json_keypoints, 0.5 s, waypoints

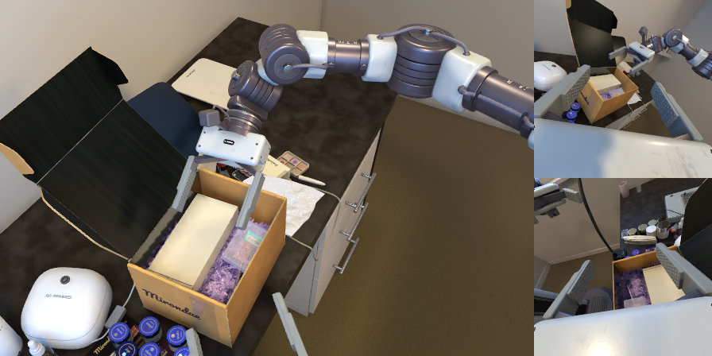R 609 4 275, -13 89 -43, 99 10 -10, 104. L 461 163 326, 72 -69 -7, -66 -72 21, 104. Camera 308 371 890, 31 -58 -75, -88 -48 0
{"right": {"points": [624.4, -103.6, 325.8, 547.3, -2.3, 280.6, 670.1, 9.9, 268.5]}, "left": {"points": [374.5, 245.3, 334.1, 419.9, 118.2, 338.8, 502.2, 207.1, 312.3]}}

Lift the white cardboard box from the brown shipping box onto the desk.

{"right": {"points": [659.3, -92.7, 398.8, 605.4, -31.0, 291.4, 726.1, -12.7, 312.9]}, "left": {"points": [374.5, 245.5, 334.0, 419.9, 118.4, 338.6, 502.2, 207.2, 312.3]}}
